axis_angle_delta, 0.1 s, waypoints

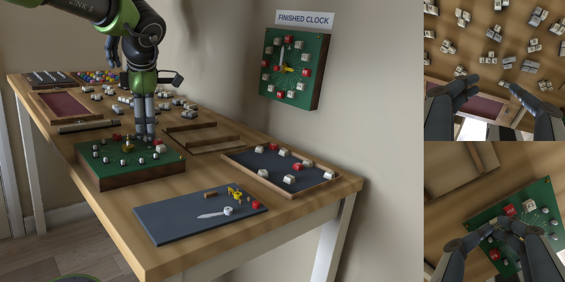R 281 -113 868, 0 -10 -99, -41 -91 9, 1, tips 0 -10 145, 12 13 147, -12 3 144. L 377 262 955, 0 -1 -100, 26 -97 1, 50, tips 0 34 145, 12 -34 146, -12 -33 147. Base. Camera -10 -746 1129, 56 74 -37, 81 -58 6

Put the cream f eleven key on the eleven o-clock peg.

right position: 0.0 0.0 -0.7; gripper: 0.0; thumb: 0.0 1.0 -0.5; index: 0.0 -1.6 -0.7; middle: 0.0 -0.3 -0.1
left position: 0.0 0.0 0.0; rotation: -0.93 0.02 0.37 0.3; gripper: 5.1; thumb: 0.0 0.0 0.0; middle: 0.0 0.0 0.0
base: 0.0 0.0 0.0
